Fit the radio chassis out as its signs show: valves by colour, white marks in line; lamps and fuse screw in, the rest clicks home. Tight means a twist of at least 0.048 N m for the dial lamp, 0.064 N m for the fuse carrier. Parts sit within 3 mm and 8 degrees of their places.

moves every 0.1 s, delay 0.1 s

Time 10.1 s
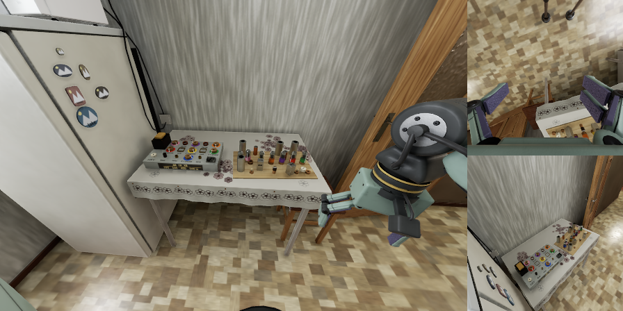C535 R567583296500600500409500541120e583548211 E524535

hold
B503502500
B509506502
B518512503
B527519505
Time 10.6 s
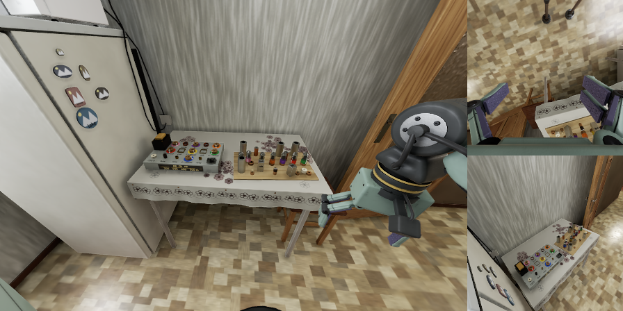C535 R567583296500600500409500541120e583548210 E524535

B535524506
B542529507
B547532508
B551535509
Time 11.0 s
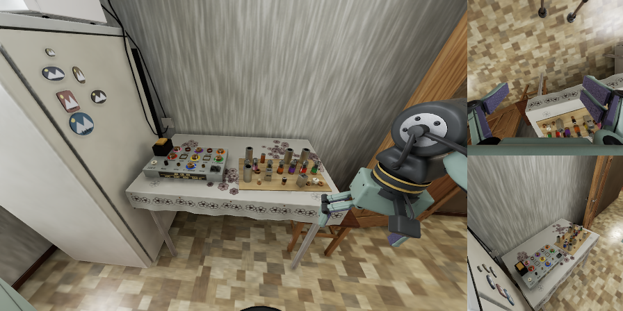C535 R566583296500600500409500541120e584548208 E524535

B553537510
B555538510
B553537509
B551535509
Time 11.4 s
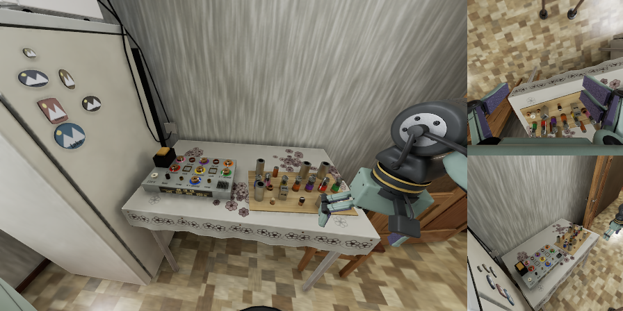C535 R567583296500600500409500541120e584547207 E524535

B548533508
B544530508
B536525507
B529520505
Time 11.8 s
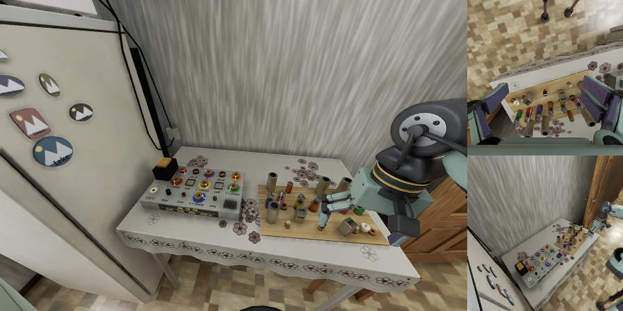C536 R567584296500600500409500541120e584547208 E524535

B521514503
B511508502
hold
hold
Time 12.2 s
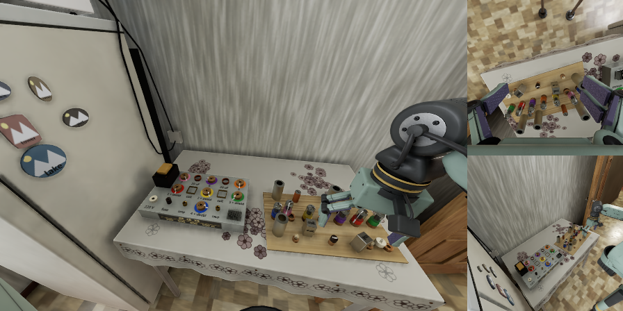C535 R567584296500600500409500541120e583547211 E524535

hold
hold
hold
hold
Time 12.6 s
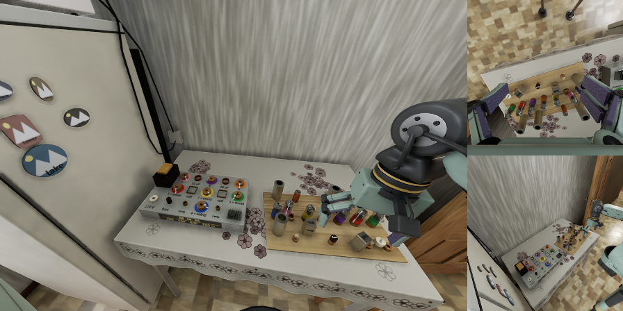C535 R567583296500600500409500541120e583547211 E524535

R505499504500505500460
R511499508500510500460
R516498511500515500460e501496508
R518498513500517500460e503497511
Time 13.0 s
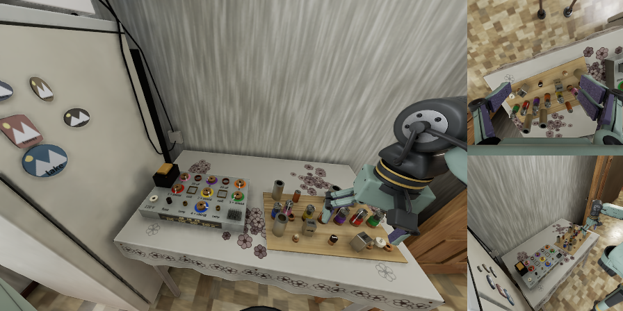C535 R570583298500600500414500550110e583546212 E524535

R520498515500518500460e505499513
R521498515500518500460e505500514
R520498515500518500460e505501514
R520498515500519499462e504500514
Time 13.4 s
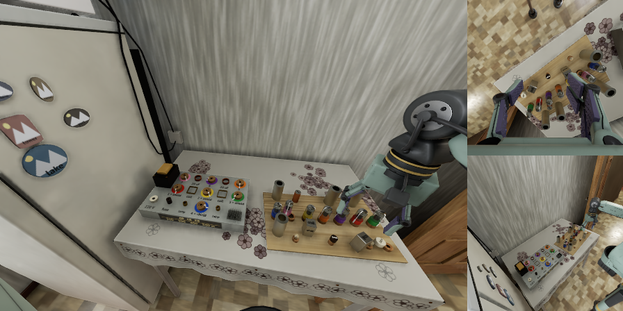C535 R577582304499600500428500569079e585546218 E524535

R520499515500518499500
R520499515500518499500e504500514
R520500515501518499500e504501513
R520501515501519500500
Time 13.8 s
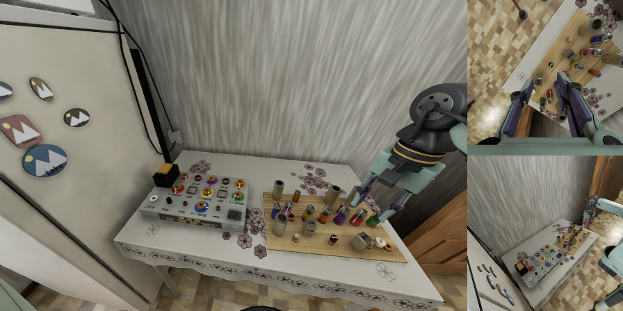C535 R587582311500600500453500589041e587546224 E524535

R520502514500518500500
R520502515500518499500
R520504515500518499500
R520505515500518499500
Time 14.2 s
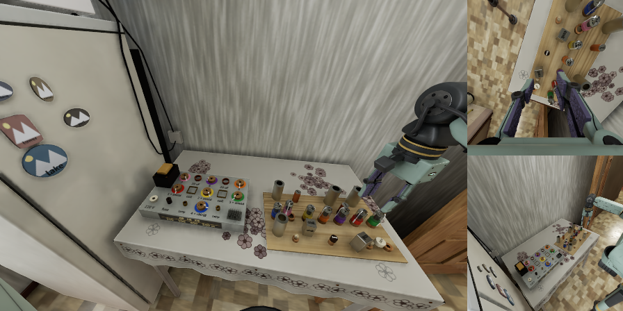C535 R596582318500600500480500598041e587544230 E524535

R519506514501518500500
R519507514501519500500
R519510513500519499500
R518512514500518499500
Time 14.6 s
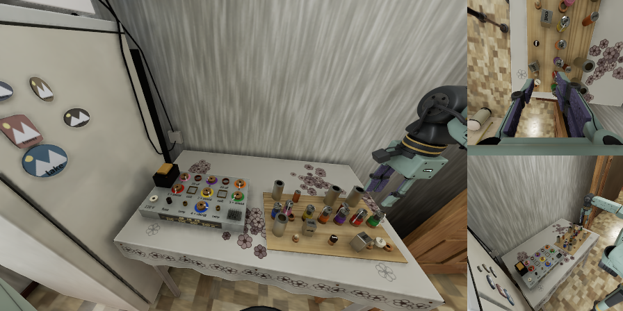C535 R605586324499600500508500600041e588544237 E524535

R516514512500518499500
R515516511500518499500
R513518510501518500500
R511520508501518500500
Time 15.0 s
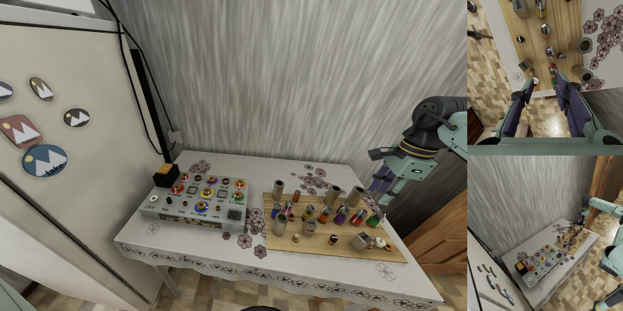C535 R612592329500600499535501594041e589546243 E524535

R509522507500518500500
R507523506500518499500
R506523504500518499500
R504524502500518500500
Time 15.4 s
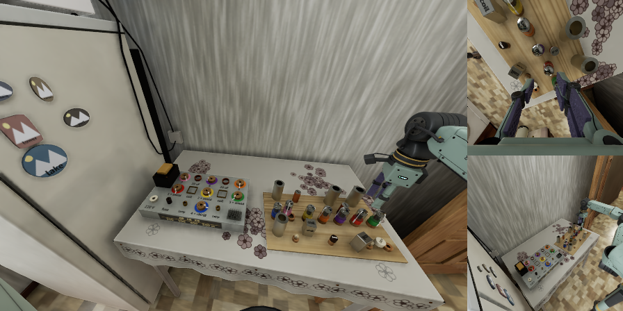C535 R616602332500600499560500580041e591549246 E524535

R502523501501516500500
R500520501501513500500
R500513500500509500500
R500506500500505500500
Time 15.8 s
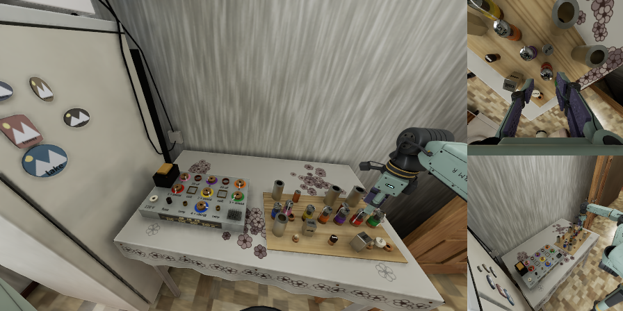C535 R617611333500600500576500565041e592552246 E524535

R500502500
hold
hold
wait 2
R500505503
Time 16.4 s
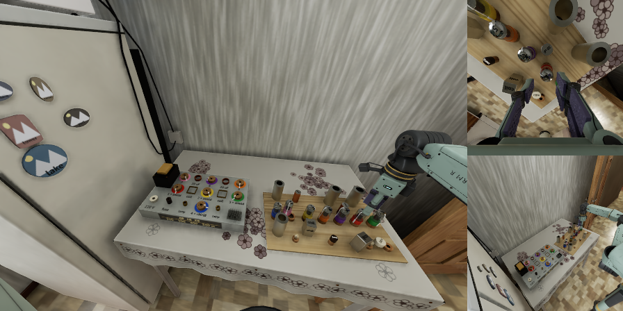C535 R617612333500600500578500563041e592553246 E524535

R500511505
R499514504e501502504
R499514501
R500514500
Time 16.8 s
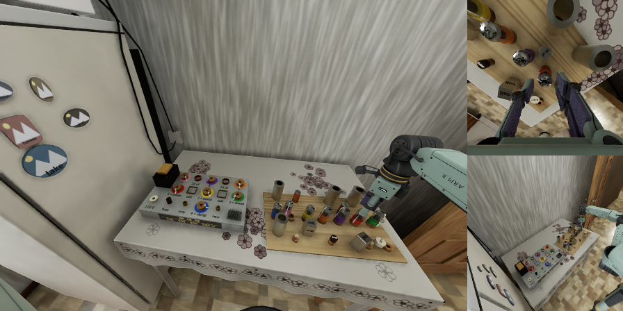C535 R616617334500600500578500563041e592554247 E524535

R501514500
R500512500
R500509499
R500505500
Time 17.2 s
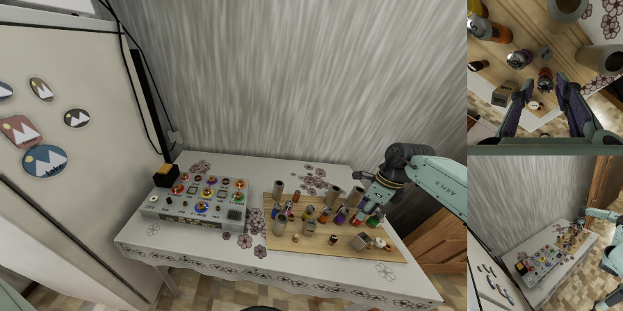C535 R617623334500600500578500563041e593556247 E524535

hold
hold
R500499500500500500477
hold
R500500500
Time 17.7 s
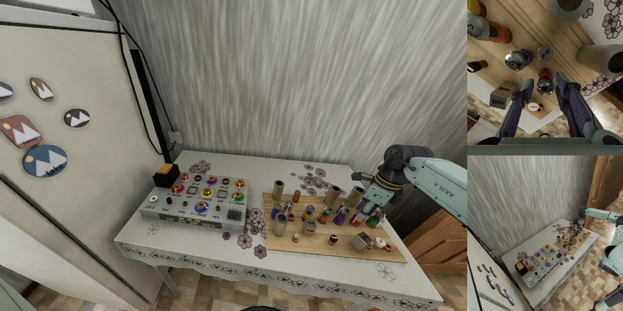C535 R617623334500600500578500563041e593557247 E524535

hold
hold
hold
hold
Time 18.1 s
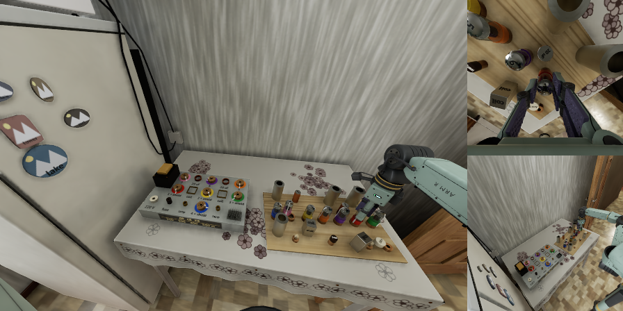C535 R617623334500600500578500563028e593557247 E524535

hold
hold
hold
R500494500
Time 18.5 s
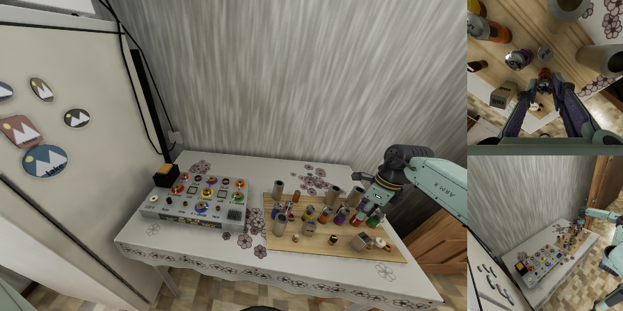C535 R617623334500600500578500563027e593557247 E524535

R500486500
R500477500
R500470500
R500460500500497500500
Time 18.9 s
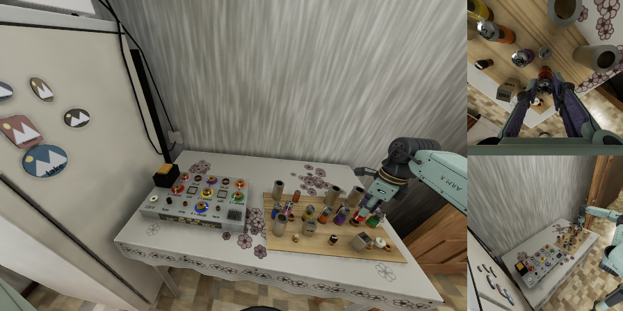C535 R617616334500600500578500563027e593554247 E524535

R495456501499493500500e497494503
R478463504499492500500e498496503
R460474508500492500500
R450483510500493500500
